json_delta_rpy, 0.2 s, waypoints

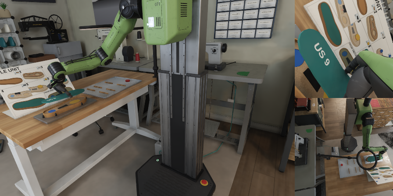R 318 -551 98, -46 -9 -88, 10 -99 5, 54, tips 15 -1 125, 15 92 127, 6 45 63, -10 42 56. Base. Camera 799 494 464, -71 -59 -38, -62 78 -7

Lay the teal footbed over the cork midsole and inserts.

{"arm": {"position": {"x": 5.8, "y": 3.2, "z": -35.8}, "rotation": {"roll": 2.6, "pitch": -1.7, "yaw": 0.7}, "grip": 0.40, "thumb": {"thumb_x": 0.0, "thumb_y": 17.8, "thumb_z": 0.8}, "index": {"index_x": 0.3, "index_y": -10.6, "index_z": 1.4}, "middle": {"middle_x": 0.0, "middle_y": -0.5, "middle_z": 0.6}, "ring": {"ring_x": 0.0, "ring_y": -0.4, "ring_z": 0.2}}}
